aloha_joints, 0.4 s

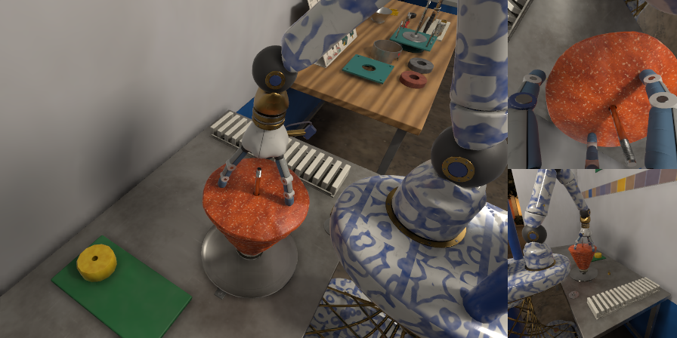R joints 11 16 33 127 -11 40 -76, 387 120 253, 0 2 -100, -28 96 2, 142, tips 0 -82 147, 72 41 146, -72 41 147. Torso joints 591. Base. Camera 173 558 767, 33 -62 -71, -85 -53 7
[0.185, 0.276, 0.580, 2.215, -0.200, 0.700, -1.320, 1.00, 0.000, -0.082, 0.147, 0.072, 0.041, 0.146, -0.072, 0.041, 0.147, 0.591, 0.000, 0.000, 0.000]

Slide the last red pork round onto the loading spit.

[0.206, 0.246, 0.581, 2.215, -0.192, 0.723, -1.346, 1.00, 0.000, -0.082, 0.146, 0.069, 0.040, 0.148, -0.070, 0.040, 0.147, 0.590, 0.000, 0.000, 0.000]
